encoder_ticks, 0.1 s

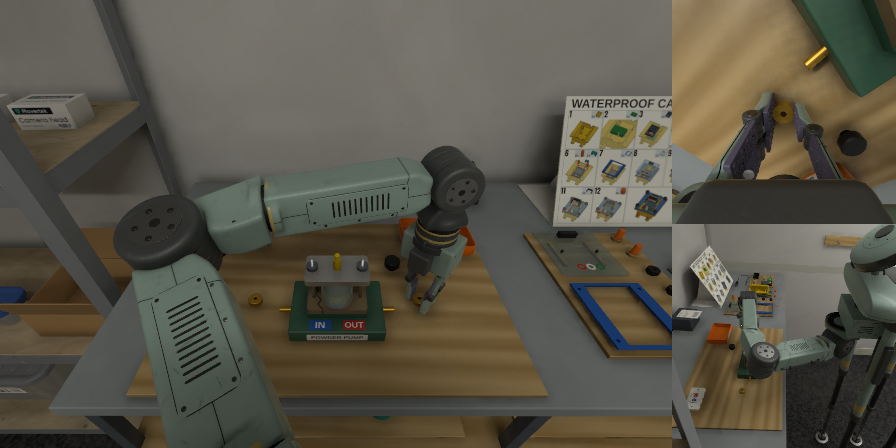R joints -39 99 79 119 77 95 -40, 611 -153 890, 0 0 -100, 66 75 0, 22. Torso joints 616. Base. Head 0 39. Camera 242 0 1357, 78 0 -63, 0 -100 0
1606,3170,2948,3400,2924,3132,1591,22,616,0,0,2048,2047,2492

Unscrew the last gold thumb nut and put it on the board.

1604,3170,2948,3401,2925,3132,1591,14,616,0,0,2048,2047,2492
